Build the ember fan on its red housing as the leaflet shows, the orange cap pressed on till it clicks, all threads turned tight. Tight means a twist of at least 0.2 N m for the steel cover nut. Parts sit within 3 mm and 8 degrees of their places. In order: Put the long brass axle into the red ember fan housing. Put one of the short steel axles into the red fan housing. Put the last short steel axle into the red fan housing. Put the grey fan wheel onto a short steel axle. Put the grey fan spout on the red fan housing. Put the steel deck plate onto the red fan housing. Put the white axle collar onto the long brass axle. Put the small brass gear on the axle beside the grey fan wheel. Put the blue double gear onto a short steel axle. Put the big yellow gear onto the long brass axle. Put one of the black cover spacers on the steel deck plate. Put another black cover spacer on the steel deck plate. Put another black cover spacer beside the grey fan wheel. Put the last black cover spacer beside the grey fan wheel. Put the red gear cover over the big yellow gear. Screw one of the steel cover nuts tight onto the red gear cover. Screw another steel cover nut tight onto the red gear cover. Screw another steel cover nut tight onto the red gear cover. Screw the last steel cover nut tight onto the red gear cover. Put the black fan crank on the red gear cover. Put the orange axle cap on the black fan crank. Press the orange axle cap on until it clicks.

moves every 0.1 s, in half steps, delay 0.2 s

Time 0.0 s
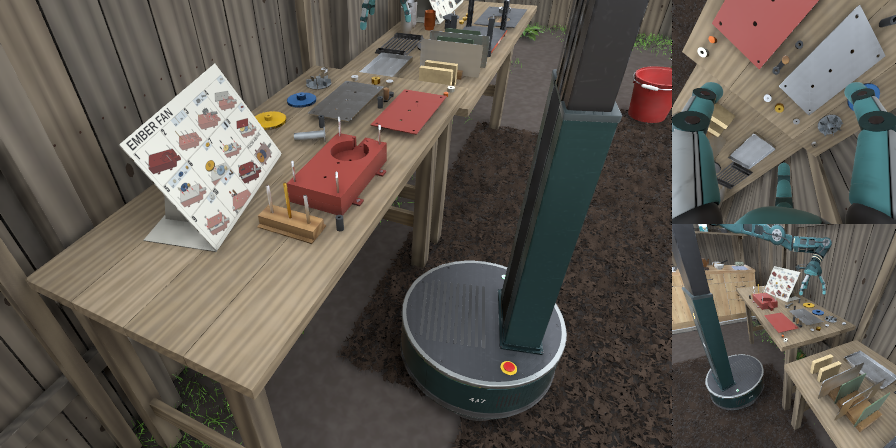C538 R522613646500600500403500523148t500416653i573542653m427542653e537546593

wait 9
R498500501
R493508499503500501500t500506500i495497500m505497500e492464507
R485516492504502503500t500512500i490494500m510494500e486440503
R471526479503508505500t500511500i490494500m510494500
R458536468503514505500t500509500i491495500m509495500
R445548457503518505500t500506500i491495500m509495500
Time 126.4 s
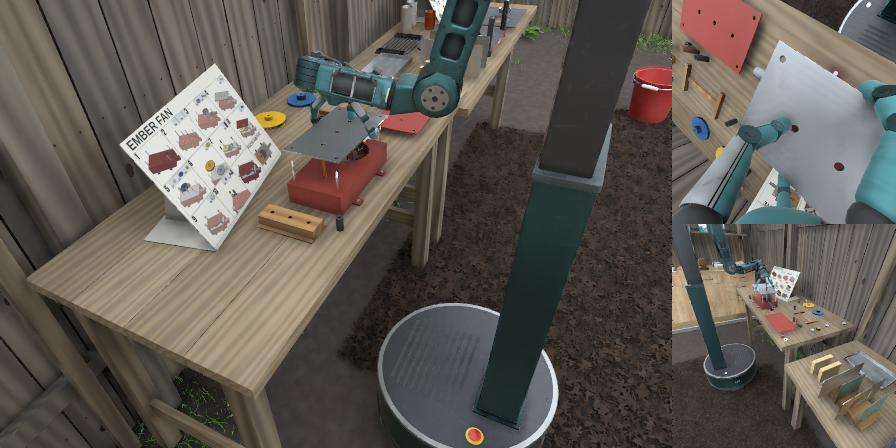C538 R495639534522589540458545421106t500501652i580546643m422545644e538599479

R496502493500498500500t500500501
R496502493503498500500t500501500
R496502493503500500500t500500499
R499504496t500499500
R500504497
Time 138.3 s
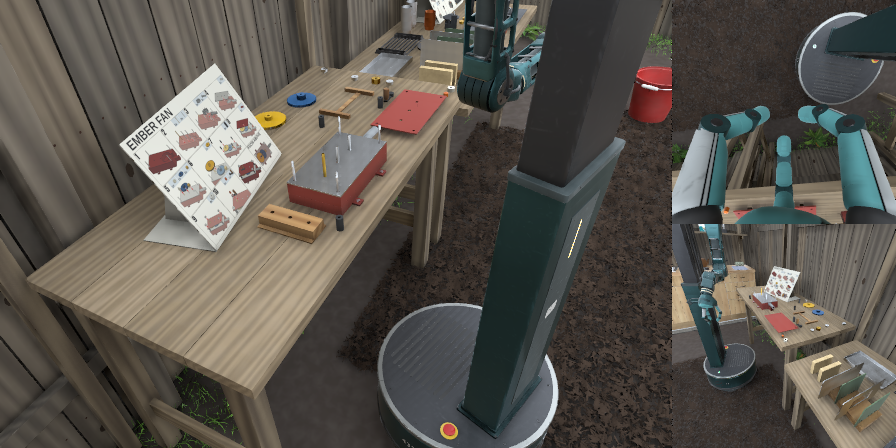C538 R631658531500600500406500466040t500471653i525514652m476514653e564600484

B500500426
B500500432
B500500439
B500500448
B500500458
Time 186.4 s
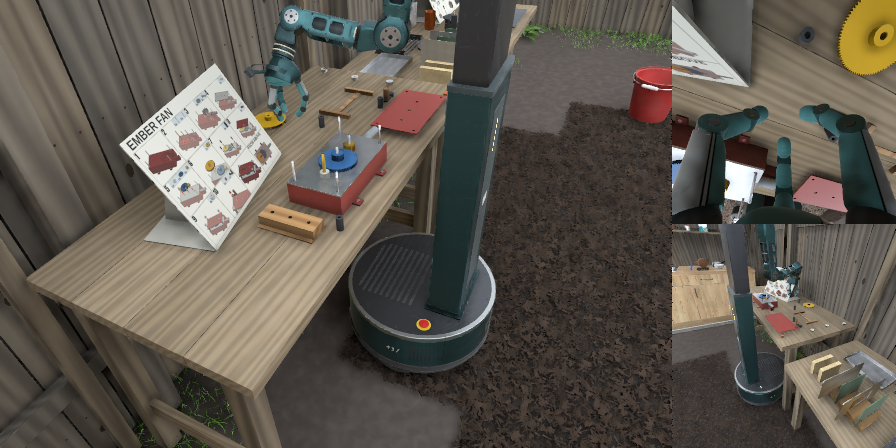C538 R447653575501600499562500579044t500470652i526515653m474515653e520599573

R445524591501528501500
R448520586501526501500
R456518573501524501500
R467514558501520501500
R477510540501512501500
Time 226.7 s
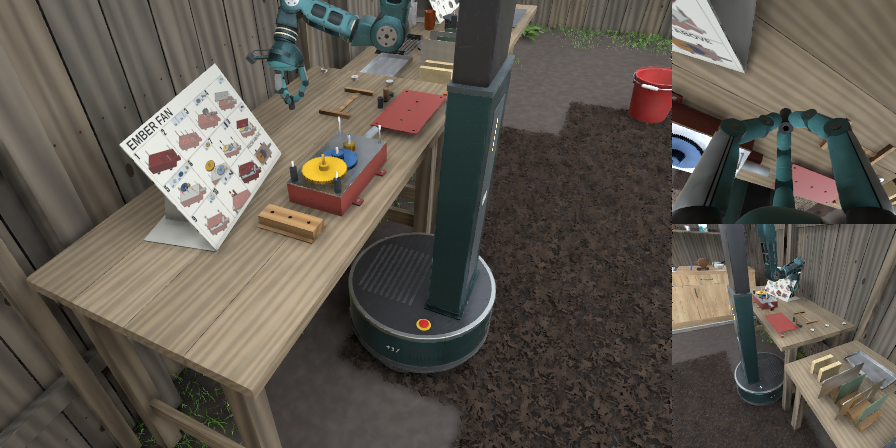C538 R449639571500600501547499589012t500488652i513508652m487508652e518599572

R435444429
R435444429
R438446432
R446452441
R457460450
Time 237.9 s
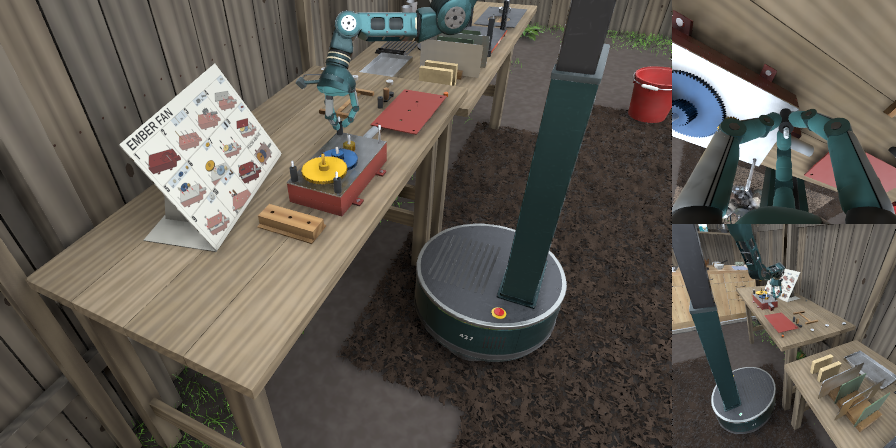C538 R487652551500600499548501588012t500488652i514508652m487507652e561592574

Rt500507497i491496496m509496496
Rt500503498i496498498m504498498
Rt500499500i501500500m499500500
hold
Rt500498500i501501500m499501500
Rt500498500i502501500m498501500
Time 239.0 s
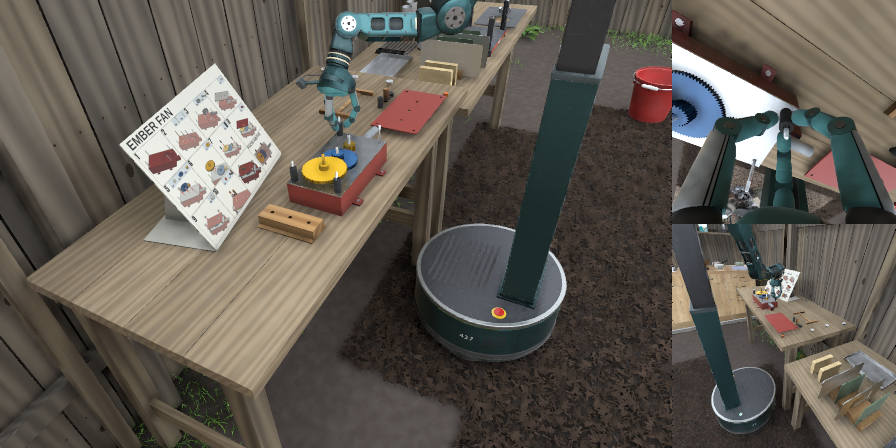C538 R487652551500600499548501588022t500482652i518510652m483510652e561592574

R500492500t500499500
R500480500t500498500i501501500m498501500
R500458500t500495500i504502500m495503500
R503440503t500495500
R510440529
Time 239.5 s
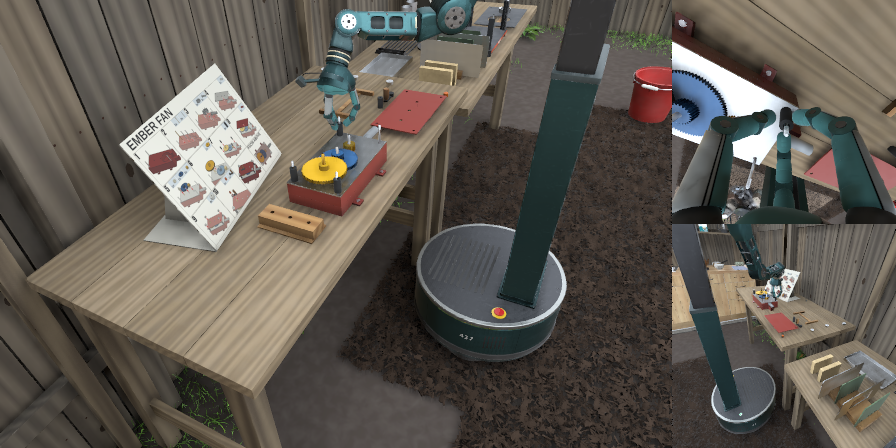C538 R487649551500600499548501588026t500479653i518511652m482510652e561592574

R523456563
R536486586
R543512596
R546528599500498497500
R546532599
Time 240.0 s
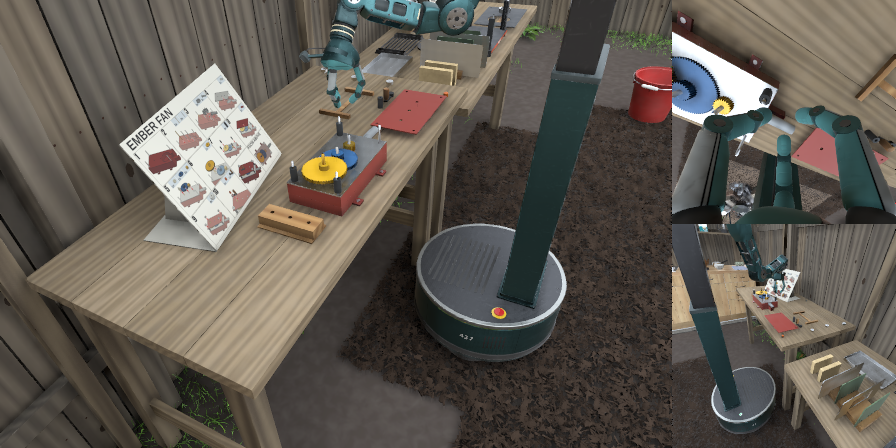C538 R492639564499600499548501588034t500475653i522512652m478513652e567594580

R546534597501500499500
R546534596
R546534597
R549534597
R550534595
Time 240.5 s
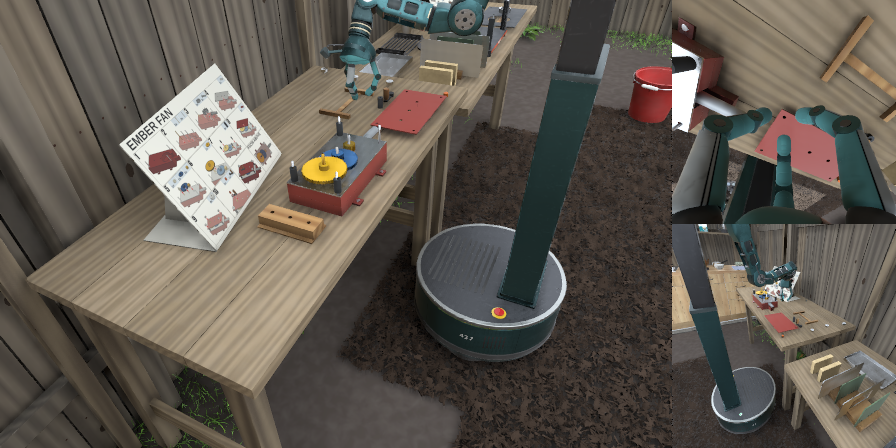C538 R504648590500600499547501588034t500475653i522512652m478513652e576597587

R548532592
R541526582
R536522571
R527516549
R519512532
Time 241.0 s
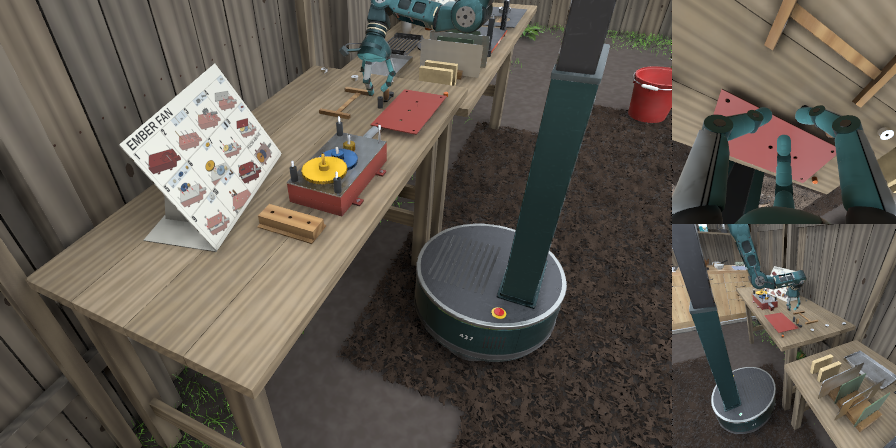C538 R517656614500600499547501588034t500475653i522512652m478513652e579597593

R509506516
hold
hold
hold
hold
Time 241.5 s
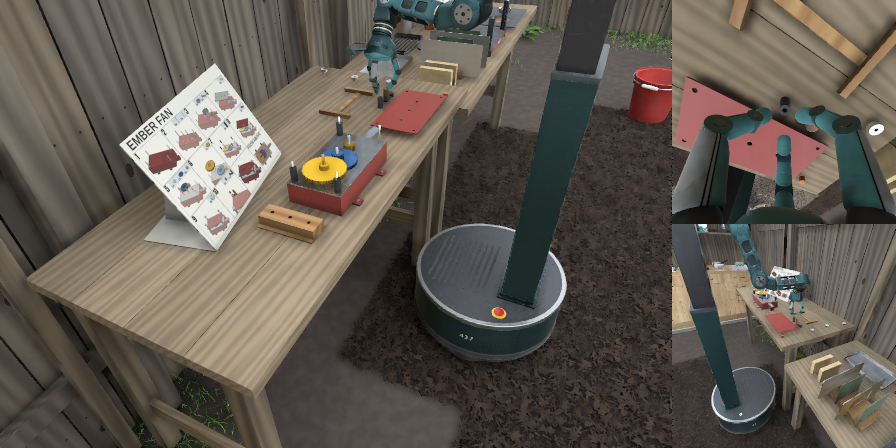C538 R520658620500600499547501588034t500475653i522512652m478513652e579597594

R499508501
R499520501503500500500
R499534501
R500542500
R500536500
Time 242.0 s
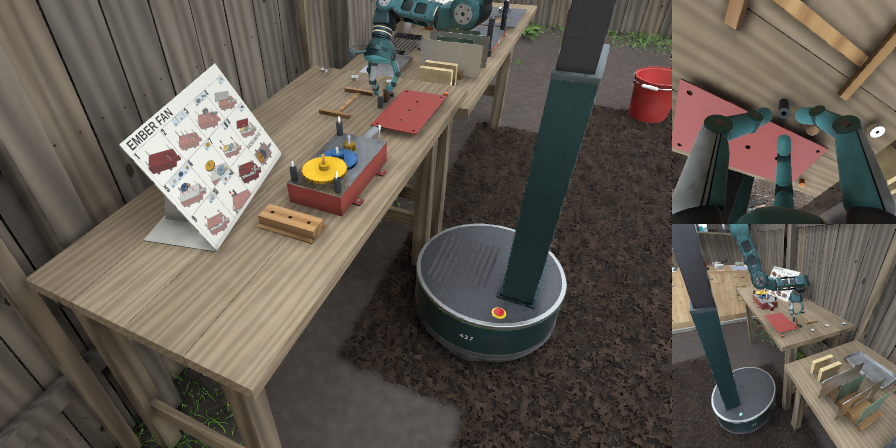C538 R520662620500600501547499588034t500475653i522512652m478513652e579597594

R500526500
hold
R500504500
hold
hold
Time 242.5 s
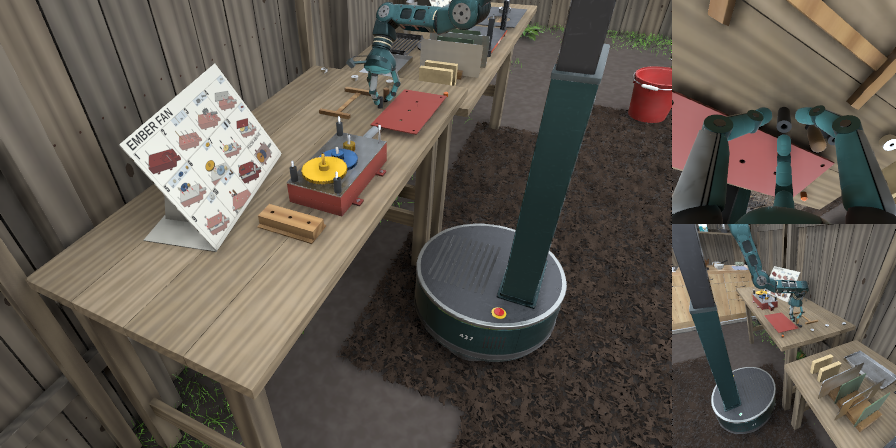C538 R520668620500600501547499588034t500475653i522512652m478513652e578596595

Rt500503500i498499500m502499500
Rt500505500i496498500m504498500
Rt500505500
Rt500505500i496498500m504498500
Rt500505500i496498500m504498500
Rt500505500i496498500m504498500
Rt500505500i496498500m504498500
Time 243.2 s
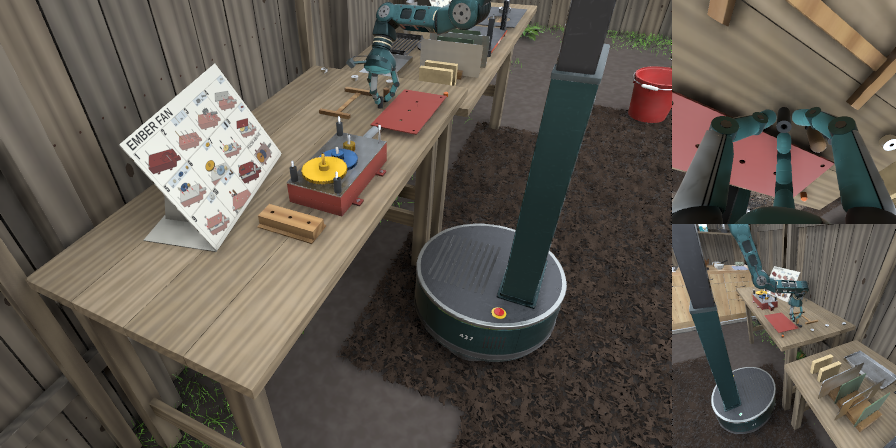C538 R520668620500600501547499588022t500482653i517510652m482510652e578596595

Rt500505500i496498500m504498500
Rt500505500i496498500m504498500
Rt500502499i497499499m503498499
Rt500505497i493496496m507496496
Rt500508495i489494493m511494493
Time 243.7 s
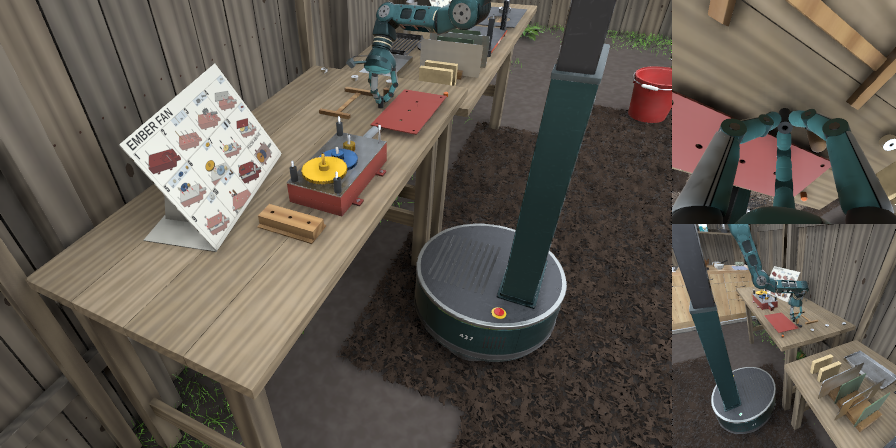C538 R520668620500600501547499588014t500487653i514508653m485508653e578596595

Rm511494493
Rm511494494
hold
Ri491495495
hold
R500498500
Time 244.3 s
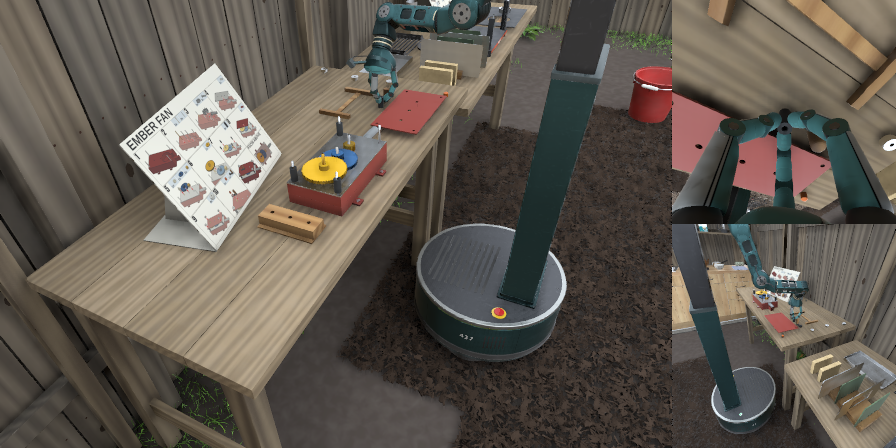C538 R520668620500600501547499588012t500487652i512507652m486508652e578596595

R500488500
R500476500
R499456493
R496442481
R493440452
R492450420
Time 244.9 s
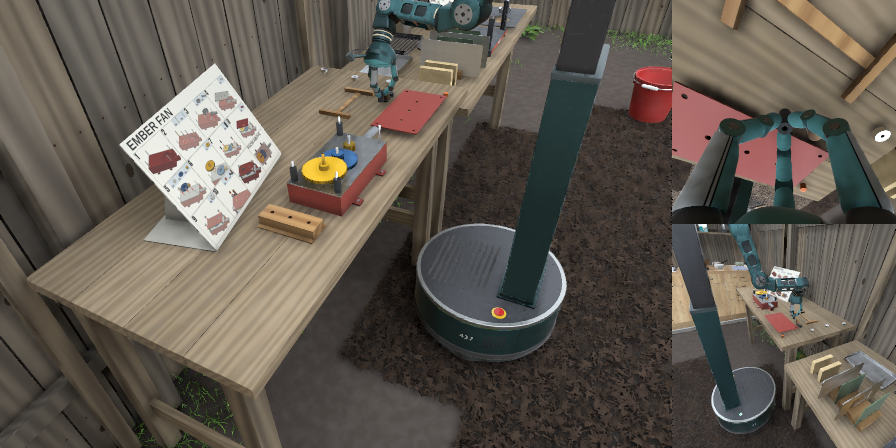C538 R519659619500600501547499588012t500487652i512507652m486508652e580597593

R489458401
R490462395
R490462395
R488462396
R488462396
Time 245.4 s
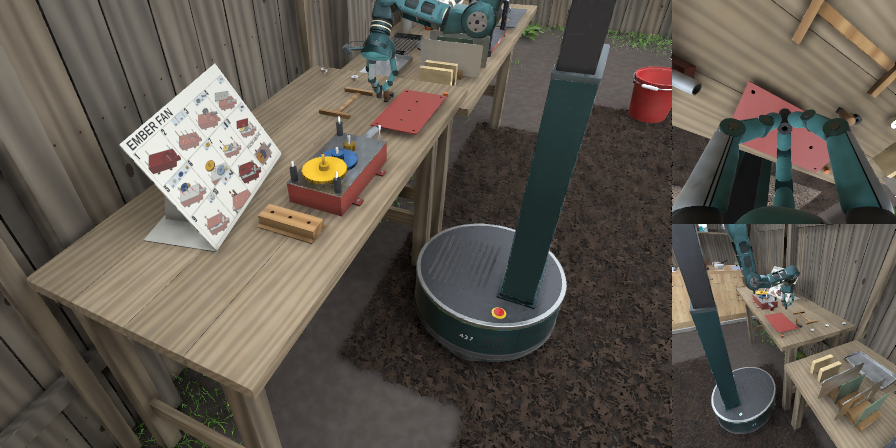C538 R517647594500600501547499588012t500487652i512507652m486508652e585599584

R491464396
R493464395497500500500
R494464394
R494464396
R494464396
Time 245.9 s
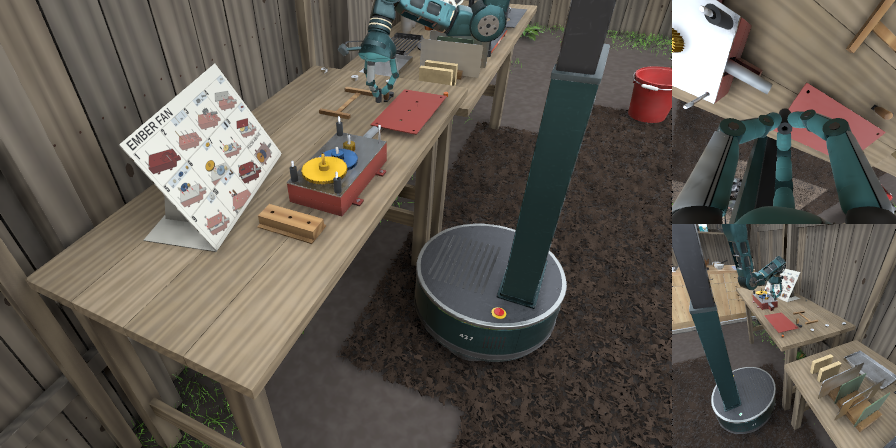C538 R515638566501600501547499588012t500487652i512507652m486508652e585599579

R494466396
R495470401
R496496422
R498524448
R502536476
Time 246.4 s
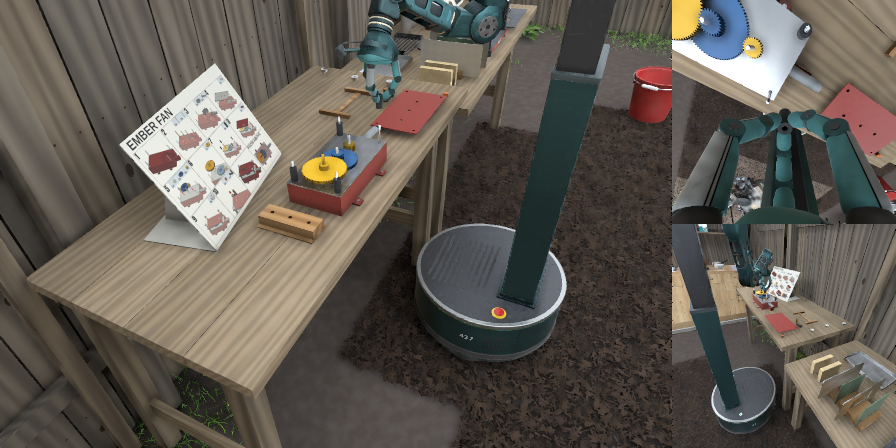C538 R513631540500600501547499588012t500487652i512507652m486508652e580598573

R502530496
R500516503
hold
hold
hold
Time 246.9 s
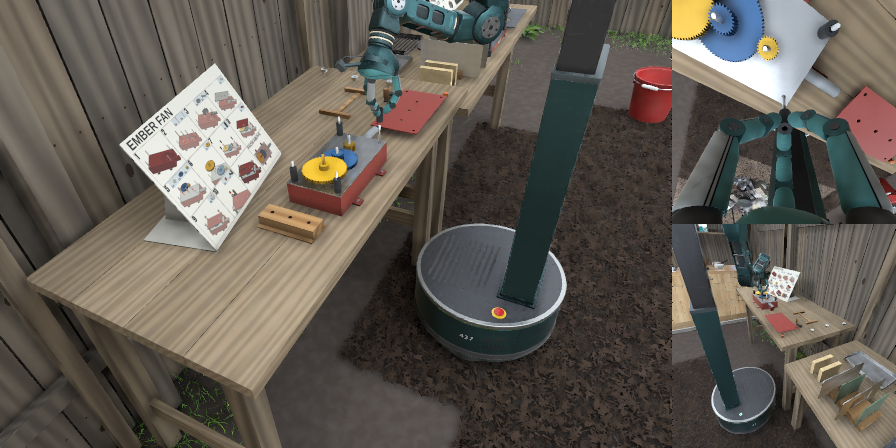C538 R513637537501600500547500588012t500487652i512507652m486508652e581598572

R499504499
R496508498499502499500i490496495
R496510498i490496495
R497512500499500499500i490496495
R500512500i490496495
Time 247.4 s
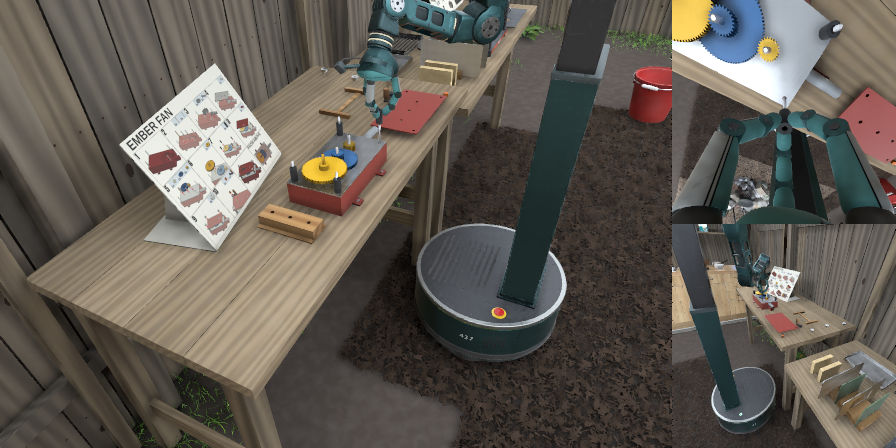C538 R513638537501600500548500588012t500487652i512507652m486508652e581598572

R500512500i490496495
R501512499i490496495
R500512500i490496495
R500510500i490496495m511493494
R500512500i490496495m511493494
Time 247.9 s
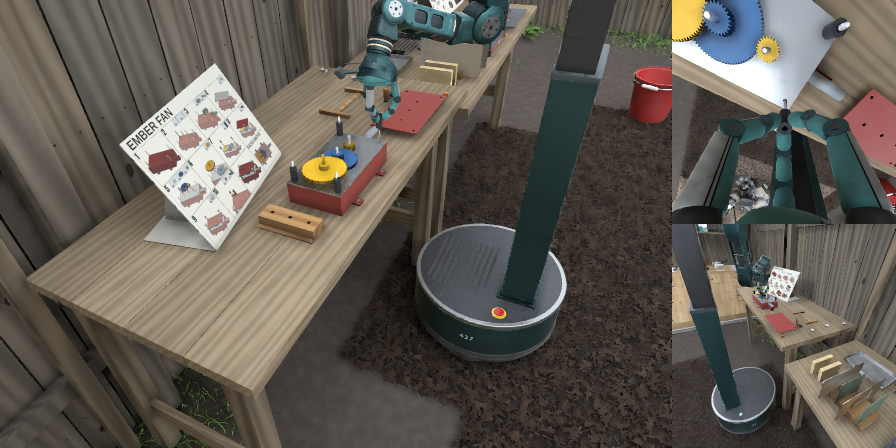C538 R513641537502600499548500588012t500487652i512507652m486508652e581599573

R500512500i490496495m511493494
R500512500i490496495m511493494
R500510500i490496495m511493494
R500512500i490496495m511493494
R499512501i490496495m510493494
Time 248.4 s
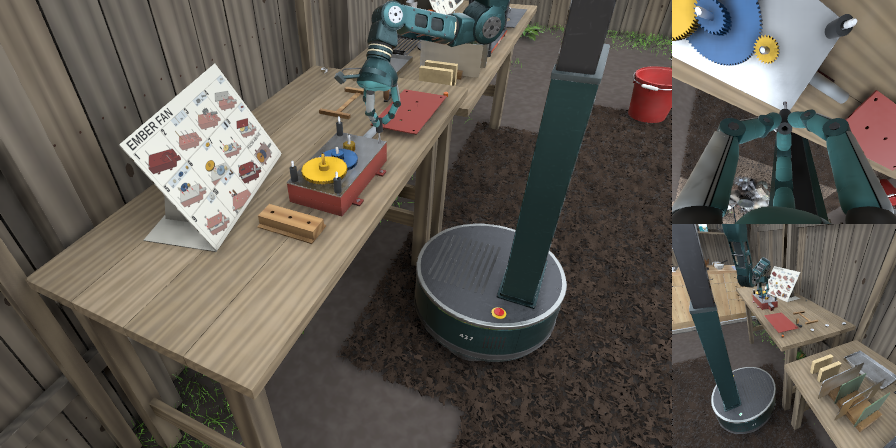C538 R513644537502600499548500588012t500487652i512507652m486508652e582599573

R499512501i490496495
R500512500i490496495
R499512499i490497495
R499512499i490497495m511493494
R499512501i490497495m511493494
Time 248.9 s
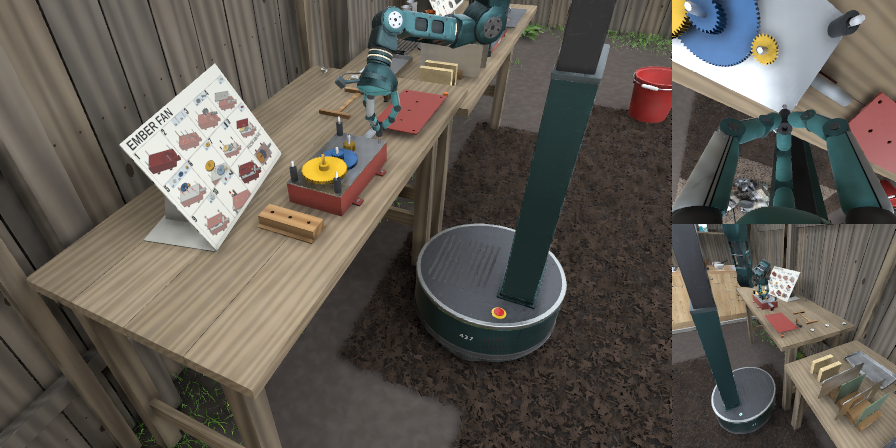C538 R513648537502600499548500588012t500488652i512507652m486508652e582599573

R499512501i490497495m511493494
R500512500i490497496
R499512499i490497496
R499512499i490497495m511493494
R497510500i490497495m511493494
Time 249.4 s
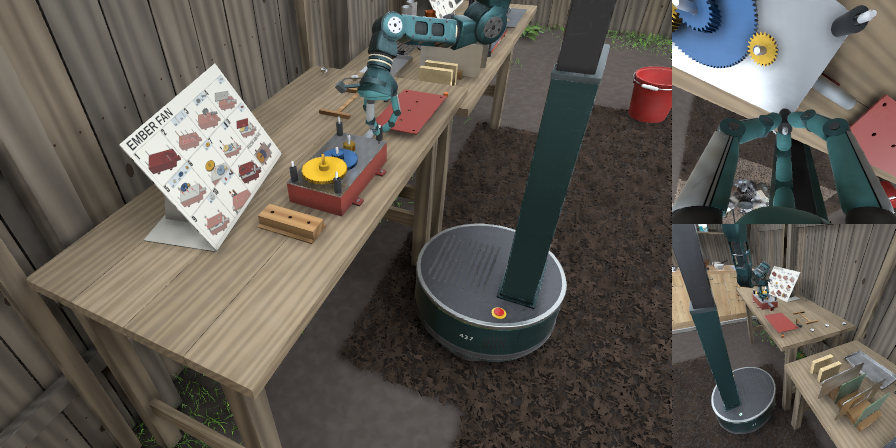C538 R513651537502600499548500588012t500488652i513507652m486508652e583599573

R499508501i490497495m511493494
Ri490497496
Ri491497496
R499502499i490497496
Ri490497495m511493494
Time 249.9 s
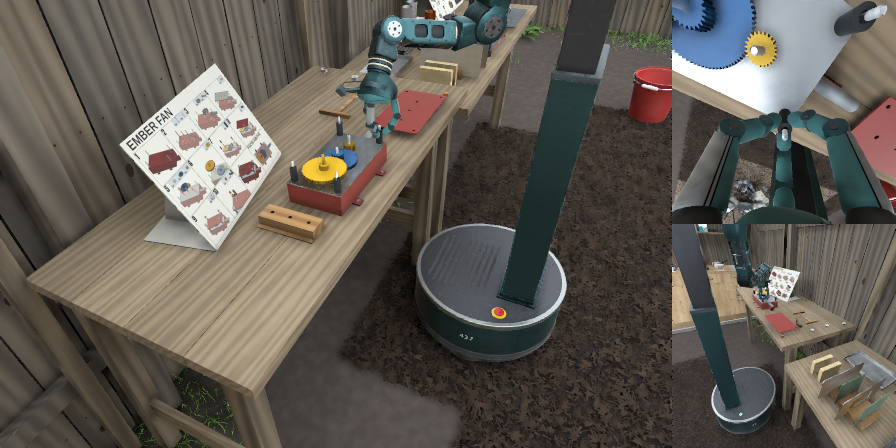C538 R513652537502600499548500588012t500488652i512507652m486508652e583599573

Rt500504498i495498498m505496497
Rt500501500i499500500m500500501
Rt500499500i501500500m499500500
Rt500498500i501501500m499501500
Rt500498499i502501499m499501499
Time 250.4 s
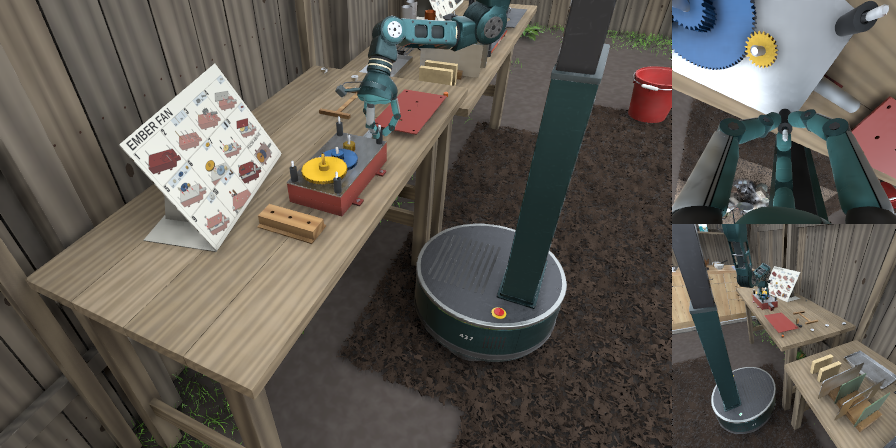C538 R513652537501600499548500588015t500487652i513508652m484509653e583599573

Rt500497500i503501500m498501500
Rt500497500m498501499
Rt500497500
Rt500497500i501501500m499500500
Rm500500501
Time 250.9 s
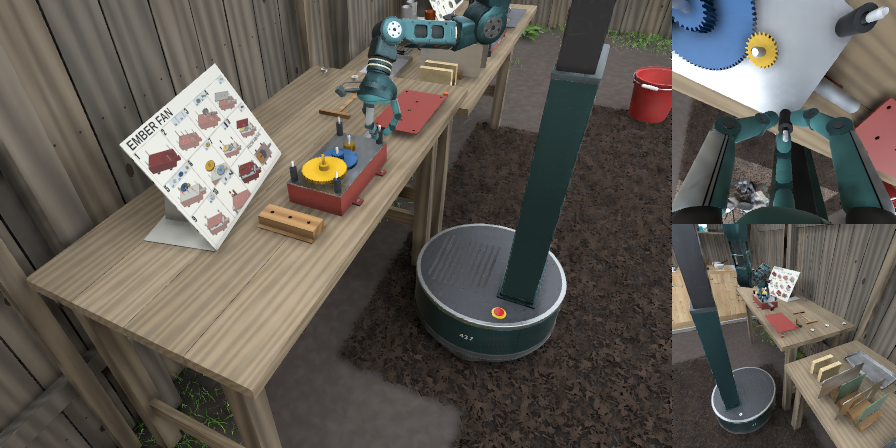C538 R512652537501600499548500588021t500483652i516509652m482510652e583599573

R500494500t500498501
R500484500i501501500
R500466500t500493500i506503500m495503500
R501446501t500488500i511506501m490505500
R502442520t500484500i514508501m486508500
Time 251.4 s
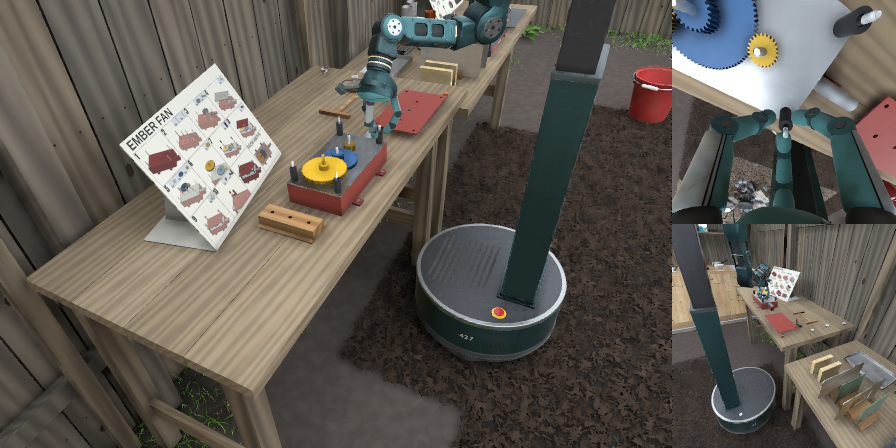C538 R512649537501600499548500588026t500479653i518510652m481511653e583599573

R502456552499502501500t500483500i516509500m485509500
R507484581496502504500t500483500i516509500m484509500
R515514598496502504500t500483500i516509500m484509500
R523532604497502503500t500483500i516509500m484509500
R532538602497502503500t500482500i516509500m484509500
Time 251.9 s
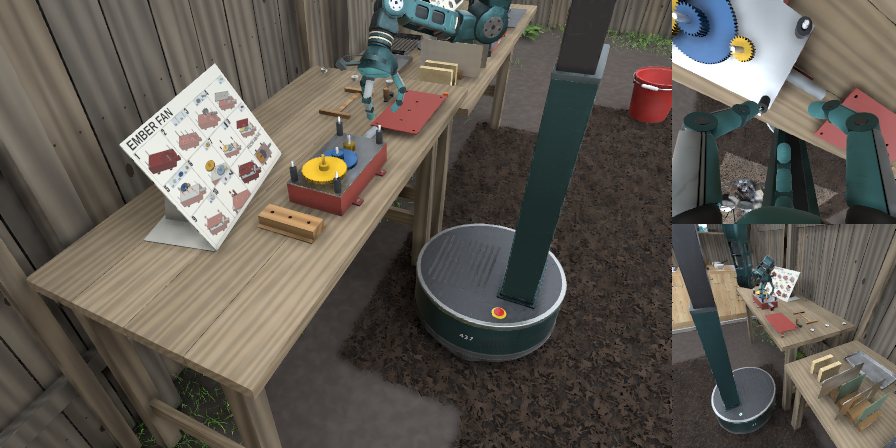C538 R514641552499600497549504587077t500452653i540523653m460523653e587600577

R539540595496500504500t500482500i516510500m484509500
R548544589493498504500t500483500i516509500m484509500
R553546587491498505500t500483499i516509499m484509499
R556546584490498507500t500489500i513507499m487507499
R552542577486500508500t500493500
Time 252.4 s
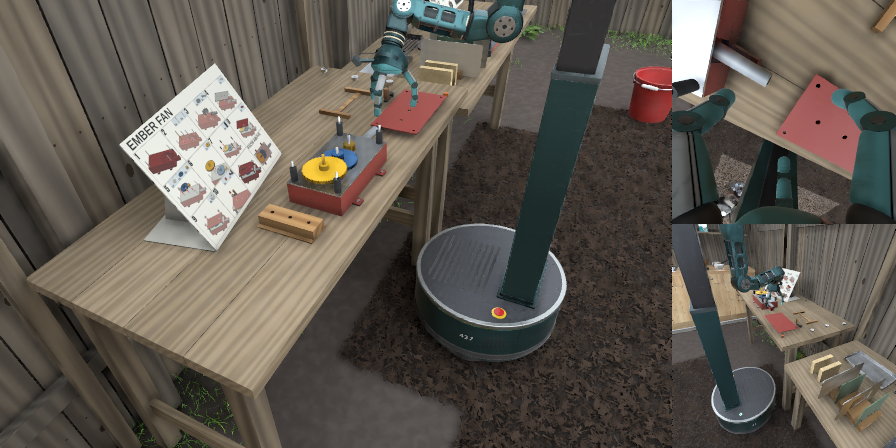C538 R525652577495599490548511587135t500424653i565538653m435538653e599600578

R544536565486500508500t500494500
R532528549488500508500t500497499
R521518535491500505500t500499500
R512510519494500503500t500501500
R504504507
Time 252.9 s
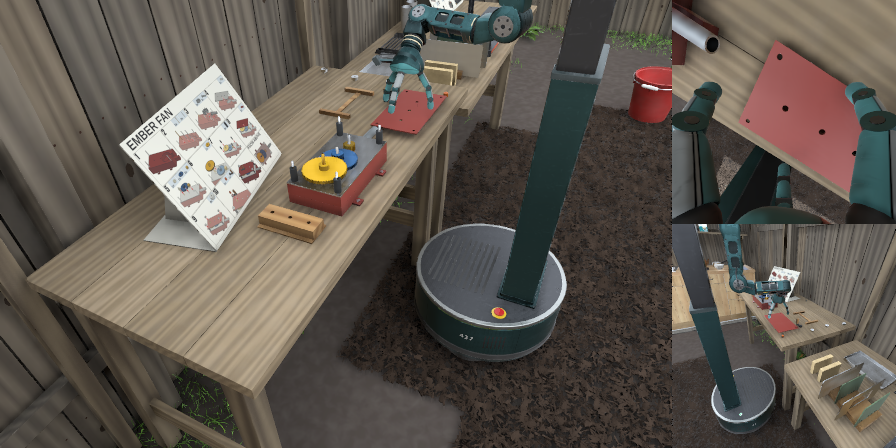C538 R535661592487597477547526584148t500415652i573542652m427542652e600600577

hold
hold
hold
Rt500496498i503502498m497502498
Rt500488493i511506494m489506494
Rt500481487i517510488m483510488
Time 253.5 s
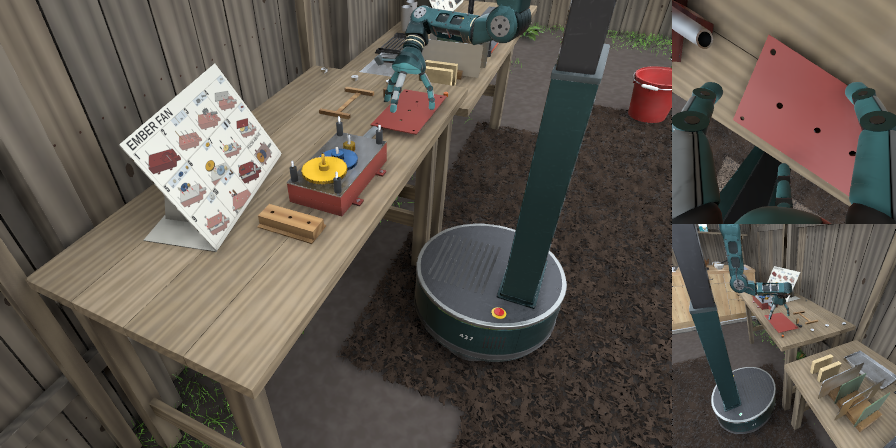C538 R536661593487596477547527584148t500415652i574542652m426542652e600600577

Rt500481486i518510487m482510487
Rt500487489
Rt500494495
hold
hold
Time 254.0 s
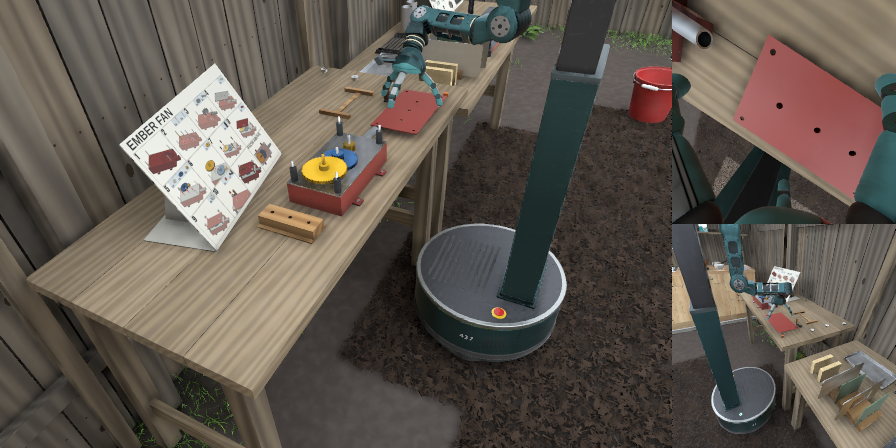C538 R536661593487596477547527584148t500392636i593554638m407554638e600600577

R501510501t500506504i498499501m503498501
R501522501t500508506i495497503m505497503
R501538501t500506505m505497503
R500548503500498500500t500503503i495497503m504498503
R499542501t500499499i499499501m502499501
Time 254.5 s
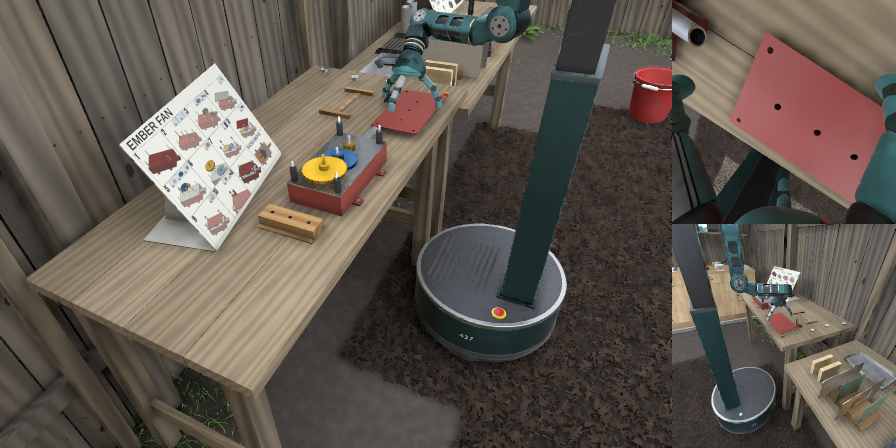C538 R536666593487596476547527584148t500398641i590552640m411552640e599600578

R499528501t500503501i495497503m506497503
R501514499t500500499i499499501m501499501
Rt500503502i495497503m504498503
Rt500505503i492495504m507496504
R500500500t500499501i501500500m499501500
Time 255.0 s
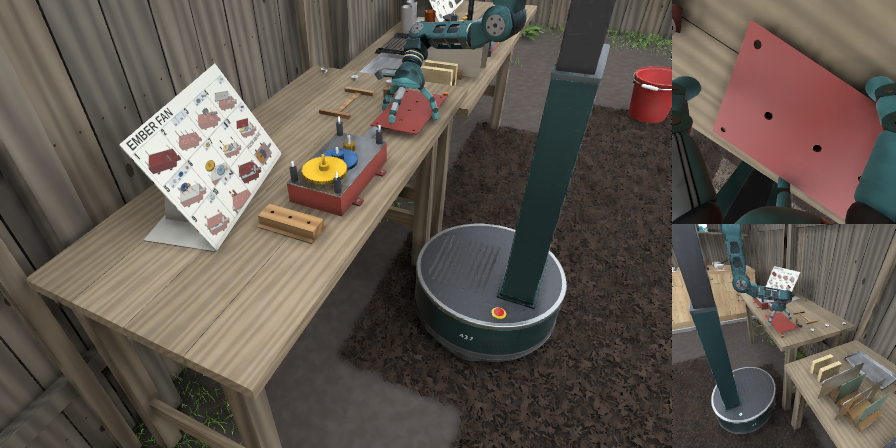C538 R536672593487596476546527585148t500400641i586550643m415549643e598600579

Rt500499501m498501499
Rt500504504
Rt500512507
Rt500514508
Rt500511506m499500500
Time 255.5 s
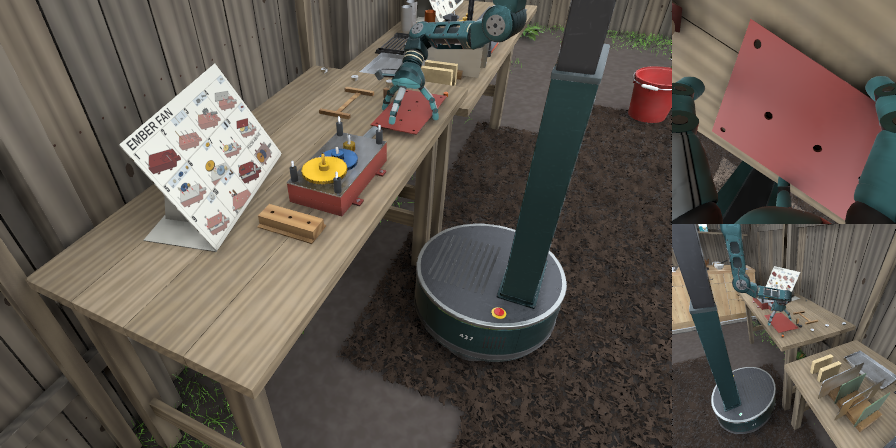C538 R536672593487596476546527585148t500406647i587550643m415549644e598600579

Rt500507503
Rt500505501
Rt500504500
Rt500502500
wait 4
Rt500492497i494497503m506496503
Rt500502500i483490508m517490508
Rt500495499i496497504m505497504
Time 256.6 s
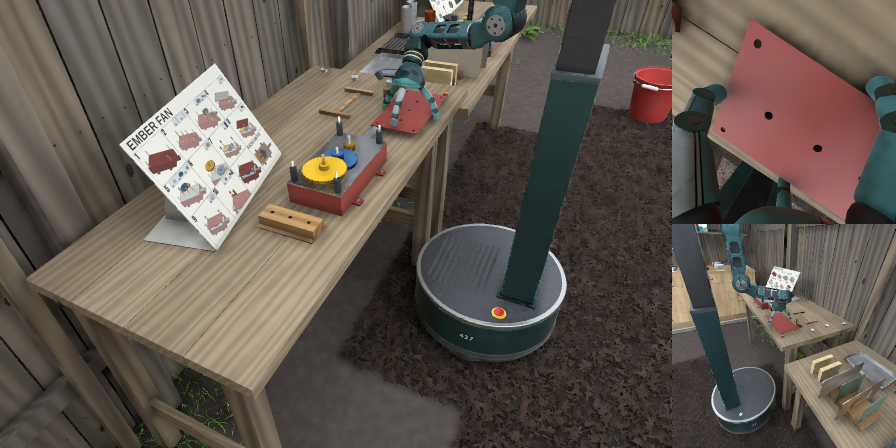C538 R536672593487596476546527585148t500420653i587550643m414549644e598600579

Rt500502501i503501499m498501499
Rt500502501
Rt500505501
hold
Rt500502500
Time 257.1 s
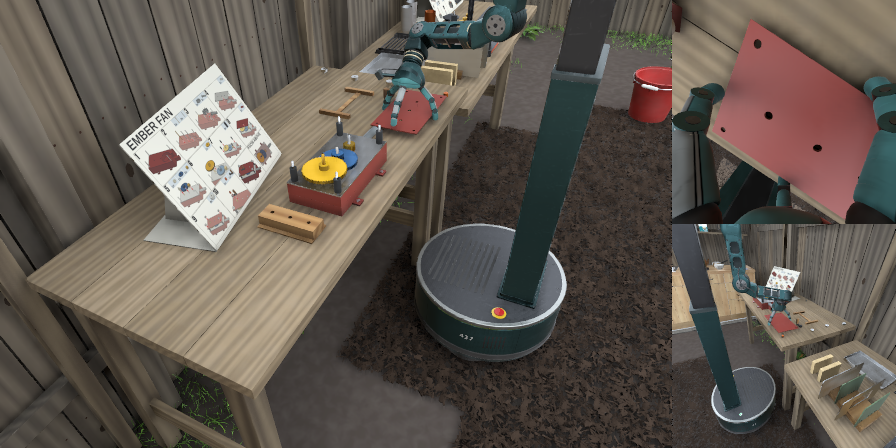C538 R536672593487596477546527585148t500421653i586550643m416549644e598600579

hold
Rt500499500
Rt500499500
hold
Rt500496499i495497503m503498502
Rt500503501i481489509m517490508
Rt500516503i467481511m531482510
Rt500523504i461478510m538478510
Rt500518503
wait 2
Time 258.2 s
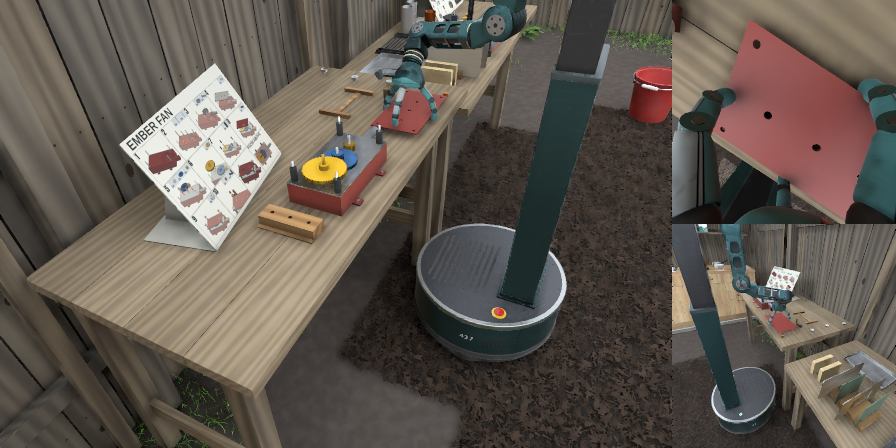C538 R536672593487596477546527585148t500437656i581547646m419547646e598600579

Rt500502500
hold
hold
hold
R500492500
R499478499
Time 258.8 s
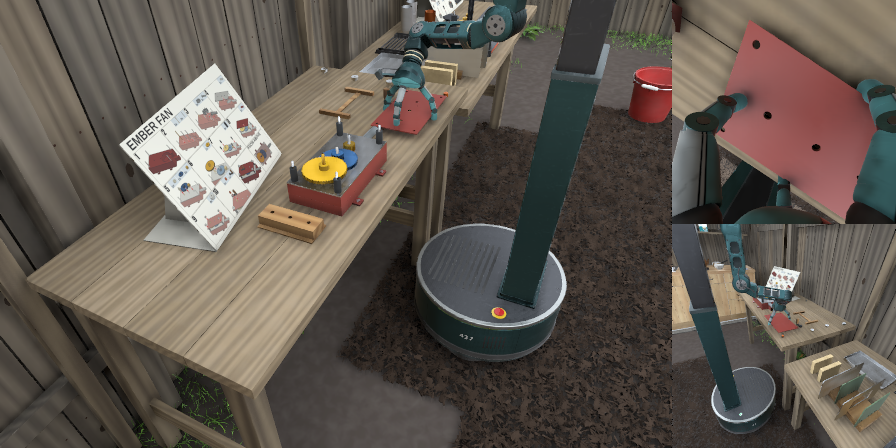C538 R536672593487596477546527585146t500442657i581547646m419547646e598600579

R496454498
R492434491
R477424469501502499500
R461426446
R450434429501502501500
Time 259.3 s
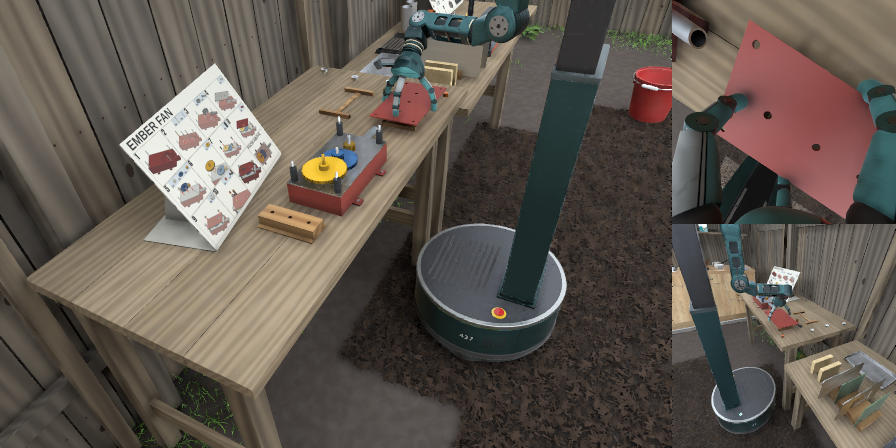C538 R534660590487596476547527584146t500443657i581546646m419547646e600600577

R443442424
R441444424500502500500
R436446425
R436450423
R436456420499498501500
